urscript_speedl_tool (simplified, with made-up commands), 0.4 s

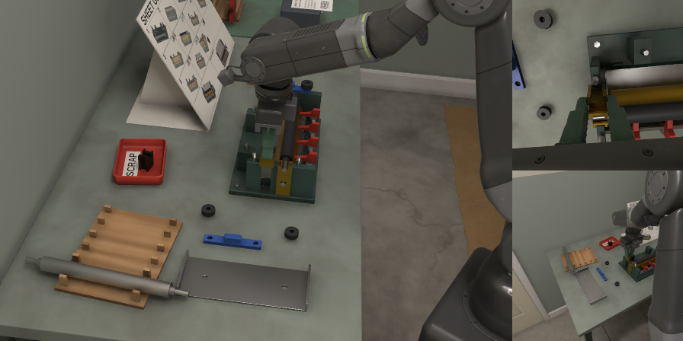R 62 781 1036, 0 100 0, 12 0 99, 21. Base. Camera 901, 3 63 78, 100 -5 0

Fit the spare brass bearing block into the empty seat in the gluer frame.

speedl(in_tool([0.000, 0.000, 0.007, 0.00, 0.00, 0.00]), a=5)
rq_move(255)
set_base([0.000, 0.000, 0.000])
